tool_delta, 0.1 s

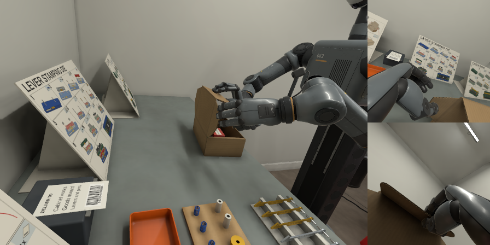R 151 162 740, -99 -5 -13, 5 -100 0, 0, tips 17 37 123, 24 52 125, 6 52 125, -13 51 121. L 151 165 520, -39 47 80, 90 1 43, 33, tips 17 -22 124, 26 -72 125, 6 -72 125, -15 -72 121. Base. Camera 369, 4 38 92, 99 -11 0

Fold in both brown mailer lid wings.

R501496502501500500501t502512496i499492497m500495497r500497499 L499499500500500499501t500500500i500500500m500500500r500500500 B500500500
